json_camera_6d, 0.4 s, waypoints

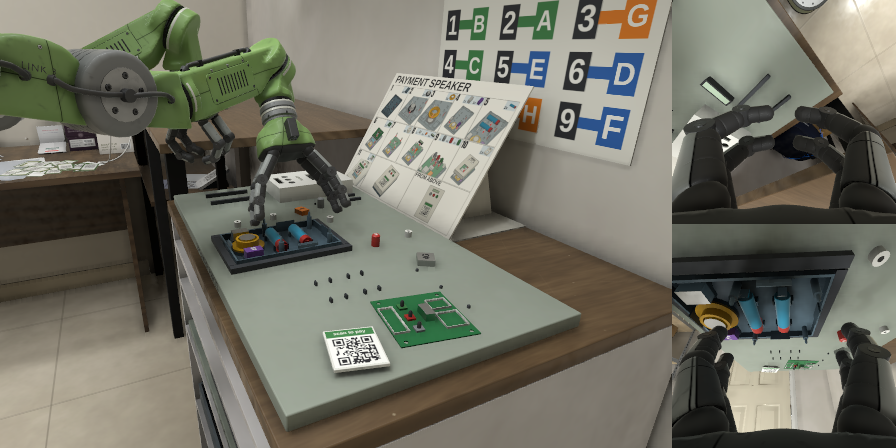R -58 -25 732, 23 96 -15, 90 -15 41, 126, tips 18 -72 147, 18 73 147, -18 73 147, -18 -73 147. L -269 -130 924, 5 85 53, -95 -13 29, 20, tips 18 18 131, 18 -18 131, -18 -18 130, -18 18 131. Base. Camera 1184, 1 -93 -36
{"right": {"position": [-0.058, -0.025, 0.732], "rotation": [-0.368, 0.225, 0.902, 0.901, -0.154, 0.406], "gripper": 0.126, "thumb": [0.018, -0.072, 0.147], "index": [0.018, 0.073, 0.147], "middle": [-0.018, 0.073, 0.147], "ring": [-0.018, -0.073, 0.147]}, "left": {"position": [-0.269, -0.130, 0.924], "rotation": [-0.311, 0.518, -0.797, -0.949, -0.125, 0.290], "gripper": 0.020, "thumb": [0.018, 0.018, 0.131], "index": [0.018, -0.018, 0.131], "middle": [-0.018, -0.018, 0.130], "ring": [-0.018, 0.018, 0.131]}, "base": [0.000, 0.000, 0.000]}

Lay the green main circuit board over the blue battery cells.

{"right": {"position": [-0.051, -0.029, 0.722], "rotation": [-0.414, 0.223, 0.883, 0.874, -0.174, 0.454], "gripper": 0.097, "thumb": [0.018, -0.058, 0.146], "index": [0.018, 0.054, 0.146], "middle": [-0.018, 0.054, 0.146], "ring": [-0.018, -0.054, 0.146]}, "left": {"position": [-0.269, -0.130, 0.924], "rotation": [-0.312, 0.518, -0.797, -0.949, -0.125, 0.290], "gripper": 0.020, "thumb": [0.018, 0.018, 0.131], "index": [0.018, -0.019, 0.130], "middle": [-0.018, -0.018, 0.130], "ring": [-0.018, 0.018, 0.130]}, "base": [0.000, 0.000, 0.000]}
